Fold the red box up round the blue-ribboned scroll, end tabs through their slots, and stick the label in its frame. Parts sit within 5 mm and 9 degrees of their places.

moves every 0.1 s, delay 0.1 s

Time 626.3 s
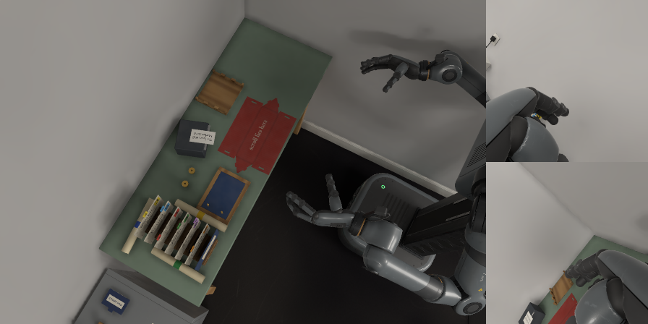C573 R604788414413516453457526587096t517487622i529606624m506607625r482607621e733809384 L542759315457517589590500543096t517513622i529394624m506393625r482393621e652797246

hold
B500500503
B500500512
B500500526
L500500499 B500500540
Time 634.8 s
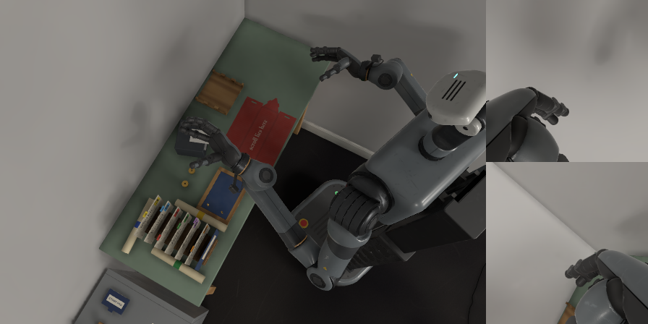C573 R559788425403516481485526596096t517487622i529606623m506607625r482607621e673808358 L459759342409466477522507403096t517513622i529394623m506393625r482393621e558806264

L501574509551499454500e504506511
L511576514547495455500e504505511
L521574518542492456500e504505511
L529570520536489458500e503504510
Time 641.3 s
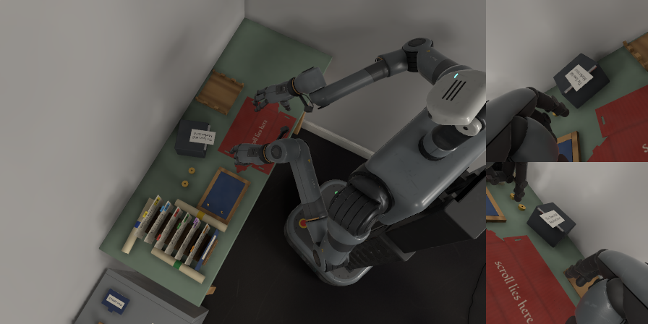C573 R523837408493600500400493502096t517487622i529606623m506607625r482607621e638783430 L500837361493600501598507481071t517513622i529395624m506456580r487460570e563810275

Lm500500495r500500496
Rm500499500
Rm500488501r501494501 Lr500500499
Rm500457489r503467498
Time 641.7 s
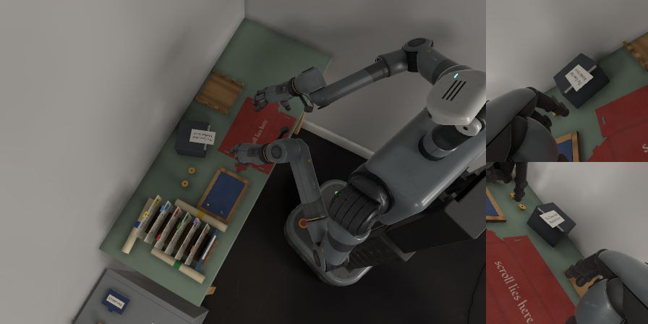C573 R523837408493600500400493502096t517487622i529606623m506604625r482605621e638783430 L500837361493600501598507481071t517513622i529395624m506456575r487460567e563810275

Ri500499500m500442465r505439475
Rm500457456r504446454
Rm500481467r502471452
Rr500492474
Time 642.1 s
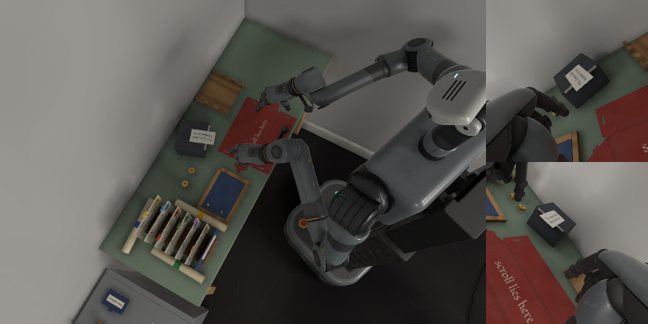C573 R523837408493600500400493502072t517487622i529605624m506546583r487541579e638783430 L500837361493600501598507481071t517513622i529395624m506456575r487460567e563810275

Rm500498493r500498492
Rm500499495r500500495
R499503498499499500500t500505501i499490501 L499504499t500495501i499510501
R495511496498497500500t500510502i499485501 L496511497499500499500t500490502i499515501
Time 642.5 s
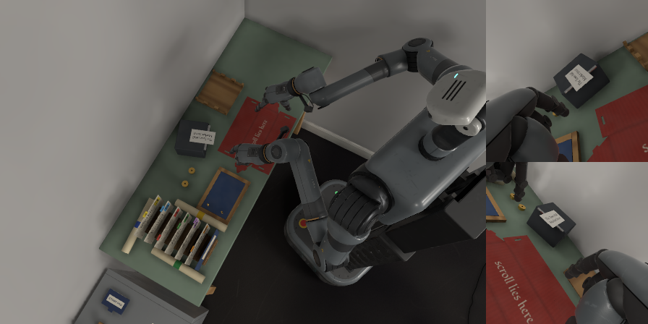C573 R523837408493600500400493502068t517488622i529602624m506544575r487540568e638783430 L500837361493600501598507481068t517512622i529398624m506456575r487460567e563810275

R492517494497495500500t500511501i499485497 L493517496498500499500t500489501i499515497
R491519493497494500500t500512499i499487489 L492519497498501499500t500488499i499513489
R491518494497494501500t500511494i499487485 L492518497498501500500t500489494i499513485
R491518494497494501500t500513487i499489489 L492518496497500500500t500487487i499511489
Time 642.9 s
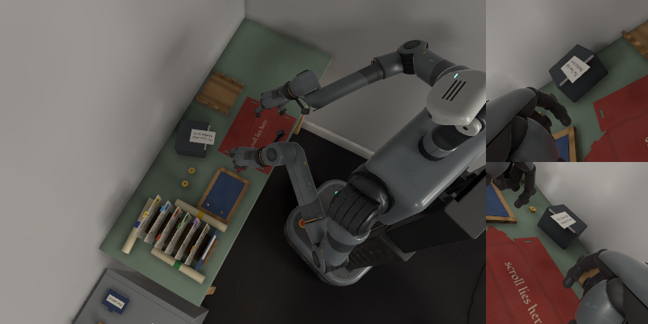C573 R519845405493600495401492493041t517504622i527580614m506544575r487540567e634784429 L496845360494600498598505480042t517496622i527419614m506456575r487460567e562810274

R492518494497494501500t500512486i499490495 L493519496t500488486i499510495
R492518494497494501500t500510490i500495499 L494519496498500500500t500490490i500505499
R492519494497494501500t500510495i500495499 L494519497498501499500t500490495i500505499
R493519495497494501500t500499500 L494519497498501499500t500501500
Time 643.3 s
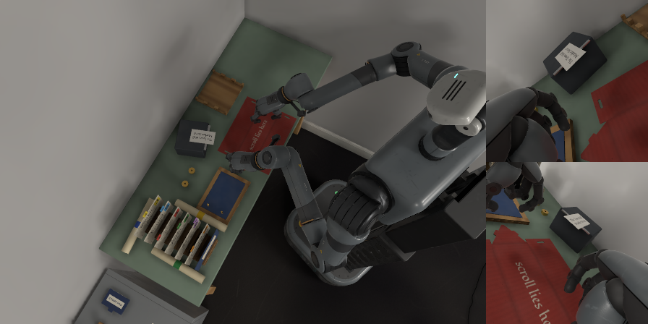C573 R516852402492599490401491486024t517517608i526572609m506544575r487540567e629784428 L494852358494600495598504479025t517483608i526428609m506456575r487460567e561810274

R494519495497495500500t500504499i499491498m500500498r500500498 L495518498498500500500t500496499i499509498m500500498r500500498
R495517497498496500500i500499500m500501500r500500499 L496516498498500500500i500501500m500501500r500500501e494500501
R497513498498496501500t500504499m500500501 L498513499t500496499m500500501r500500501
R499510499499497501500i500501500m500500501 L499509499499500500500i500499500m500500501r500500501
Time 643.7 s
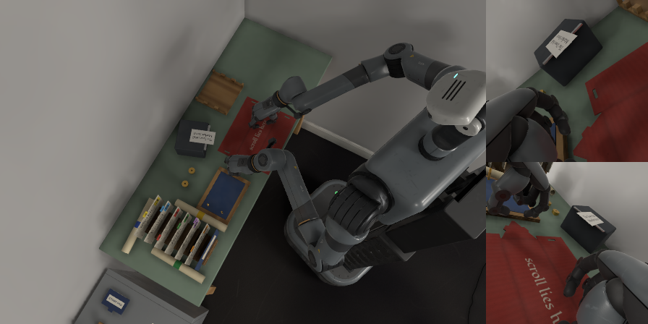C573 R513860400493599486403490479017t517522607i526567608m506544574r487540566e623784426 L492860357495600492598503479017t517478607i526433608m506456575r487460566e559810275

R499508499499498500500t500501500i500501500r500500501 L500507500499500500500t500499500i500499500
R500510500 L500509500
R500511500 L500509500
R501511500 L500506500
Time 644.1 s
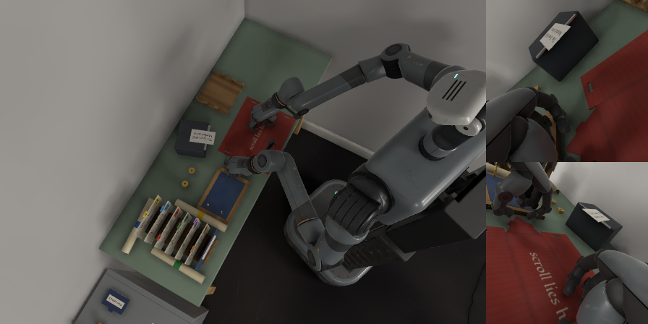C573 R513865400493598484403489476016t518523607i526568608m506544575r487540567e620783425 L492864357495599491598503479017t517477607i526432608m506456575r487460567e558810276

R501508500 L501504500
R501508500
L499501501
Rt499499503
hold
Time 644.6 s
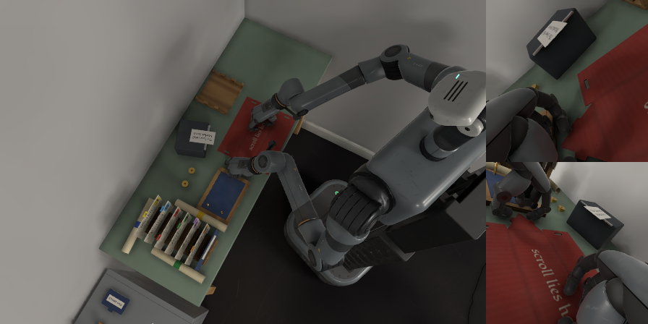C573 R513865400493599485403489476015t518524606i526569608m506544575r487540567e620783424 L492865357495599491598503479017t517477607i526431608m506456575r487460567e559810276

Rt499499504
Rt499498504
L498501501
hold
Rt499498503 L498501501
hold
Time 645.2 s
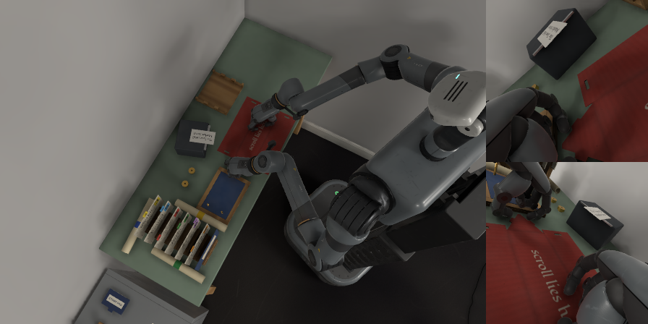C573 R513865400493599485403489476016t518524607i526569608m506544575r487540567e620783425 L492865357495599491598503479017t517477607i526431608m506456575r487460567e558810276

Rt498498504
Rt498497504 Lt500498500i500502500
Lt500495500i500504500
hold
Li500504500
Lt500498500i500504500
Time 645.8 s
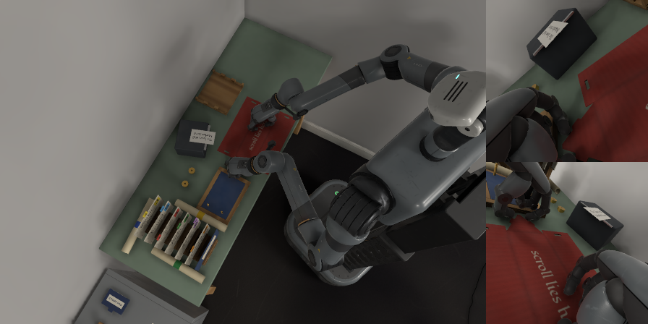C573 R513865400493599485403489476016t517524608i526569608m506544575r487540567e620783425 L492865357495599491598503479011t517473607i526435608m506456575r487460567e558810276

Li500499500
Lt500498500i500499500
Rt499498503 Lt500497500
Lt500497500
Lt500497500
